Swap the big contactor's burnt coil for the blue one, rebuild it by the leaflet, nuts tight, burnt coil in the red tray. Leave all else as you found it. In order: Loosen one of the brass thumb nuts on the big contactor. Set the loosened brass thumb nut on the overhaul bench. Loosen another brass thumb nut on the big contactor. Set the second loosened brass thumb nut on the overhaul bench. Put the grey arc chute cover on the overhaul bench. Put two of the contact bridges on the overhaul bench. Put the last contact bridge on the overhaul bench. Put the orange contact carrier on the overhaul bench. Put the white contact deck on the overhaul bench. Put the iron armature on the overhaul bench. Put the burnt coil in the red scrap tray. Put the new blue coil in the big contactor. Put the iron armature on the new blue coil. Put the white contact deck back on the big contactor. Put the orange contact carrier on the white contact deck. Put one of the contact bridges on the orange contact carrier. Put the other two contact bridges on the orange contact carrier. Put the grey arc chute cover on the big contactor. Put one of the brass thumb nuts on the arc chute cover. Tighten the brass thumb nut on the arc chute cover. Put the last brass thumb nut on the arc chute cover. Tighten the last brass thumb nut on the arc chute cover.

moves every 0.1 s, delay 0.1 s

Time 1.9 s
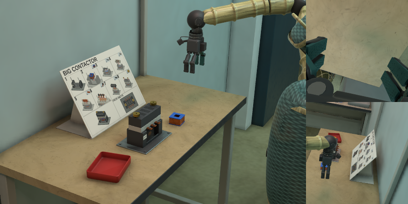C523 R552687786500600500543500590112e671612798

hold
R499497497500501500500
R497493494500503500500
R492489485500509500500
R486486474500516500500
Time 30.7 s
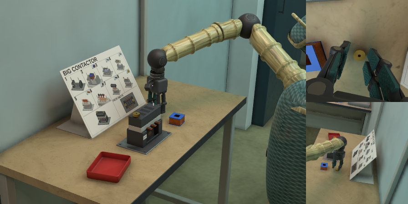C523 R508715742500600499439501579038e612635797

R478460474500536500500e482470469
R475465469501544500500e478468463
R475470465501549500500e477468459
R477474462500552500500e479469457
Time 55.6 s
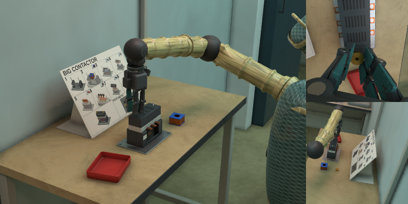C523 R488688675500600500560499420022e566655764

R463501492501542500500e487493473
R457511490501550500500e484496468
R455521489501552501500e482501466
R457530490501550502500e482507468
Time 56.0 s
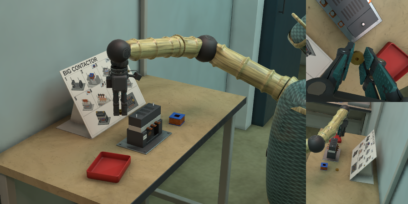C523 R469691671501600500490500401022e558652749

R463539492500544502500e484515476
R470545493500536502500e486520482
R479548495500524501500e489522489
R488547497500515501500e492522496
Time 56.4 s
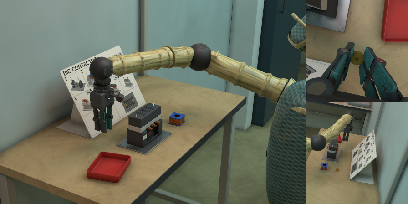C523 R456709668501600501441501419022e552660740

R495539499500507501500e495520502
R498529500500502501500
R500520500
R501514499
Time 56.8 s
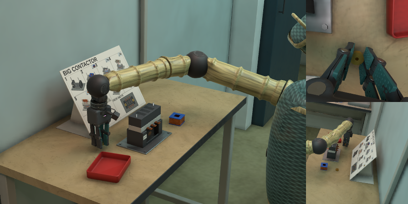C523 R455723667500600501436500423022e550666741

R501508500
hold
hold
R500501500500500500516
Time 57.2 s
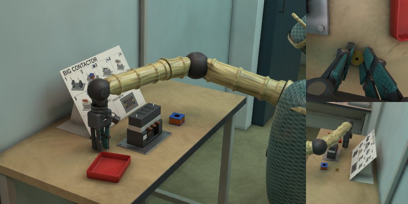C523 R455725667500600500436500423022e550667741

hold
hold
hold
R500496500
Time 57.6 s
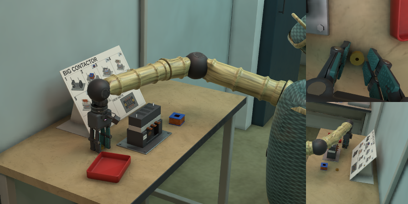C523 R455725667500600500436500423038e550667741

R500490500
R501479500500501500500
R502467500500502500500e503486498
R505456502500505500500e505482500
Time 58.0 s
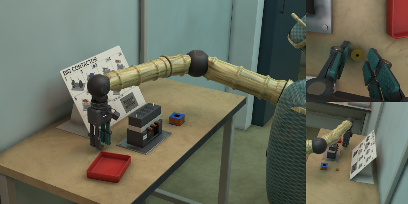C523 R455717668499600500435500424038e551663741

R510451505500509500500e508475503
R517451509500515500500e513470509
R525454512500522499500e517470516
R531460516500529499536e521472523
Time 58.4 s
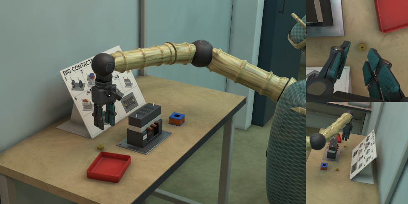C523 R461699670499600501423500437038e555654743

R537468519500535499500e525473529
R543477521500540499500e530475534
R546484523500543499500e533477537
R546493523500543499500e534480536
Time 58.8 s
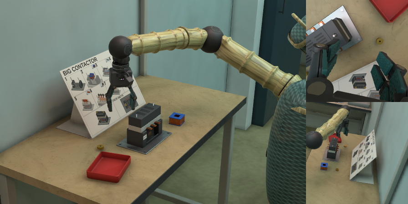C523 R477686679500600501401500486074e566642755

R545501522500542499500e534482534
R539508519500536499500e530488529
R528513514500526499500e521494521
R516518508500516499500e511501514
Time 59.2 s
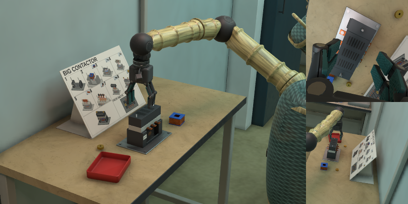C523 R496688688499600501410499544074e582634772

R507524503e502507508
R502524500e497510504
R500520500
R500512500
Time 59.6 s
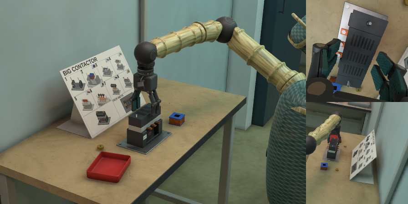C523 R498697689500600501413500550074e582637774

R500505500
hold
R500500500
hold
R500500500500500500472
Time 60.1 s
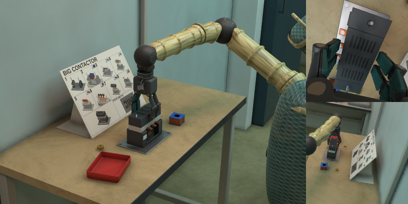C523 R498699689500600501413500550074e582638774

hold
hold
hold
hold
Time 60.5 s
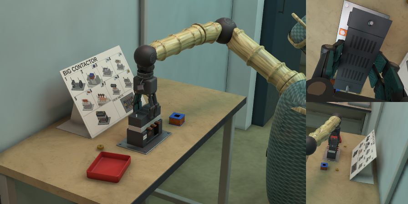C523 R497699689500600501413500550058e582638775

hold
R500496500
R500491499
R500481499
R501472500e504491497
R501466501e505490497
